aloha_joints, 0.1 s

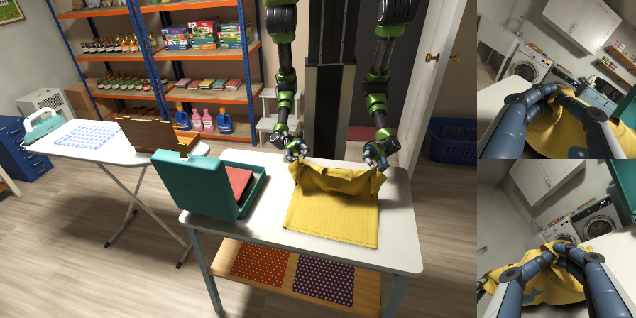R joints 4 -27 97 124 -62 -15, 464 -134 148, 99 16 4, 16 -88 -45, 0, tips 0 -10 144, 12 3 145, -12 3 145. L joints 5 -21 94 126 -62 -13, 502 146 148, 99 -14 4, -14 -86 49, 0, tips 0 4 144, 12 -8 146, -12 -8 146. Torso joints 665. Base. Camera 1398 -106 846, -78 -23 -58, -20 97 -12
[0.082, -0.375, 1.635, 2.196, -1.075, -0.229, 0.00, 0.000, 0.004, 0.144, 0.012, -0.008, 0.146, -0.012, -0.008, 0.146, 0.067, -0.468, 1.701, 2.173, -1.091, -0.263, 0.00, 0.000, -0.010, 0.144, 0.012, 0.003, 0.145, -0.012, 0.003, 0.145, 0.665, 0.000, 0.000, 0.000]

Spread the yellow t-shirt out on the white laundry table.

[0.100, -0.411, 1.651, 2.160, -1.071, -0.196, 0.00, 0.000, -0.024, 0.125, 0.012, 0.014, 0.134, -0.012, 0.014, 0.134, 0.083, -0.498, 1.711, 2.135, -1.102, -0.225, 0.00, 0.000, 0.018, 0.127, 0.012, -0.017, 0.133, -0.012, -0.018, 0.133, 0.665, 0.000, 0.000, 0.000]
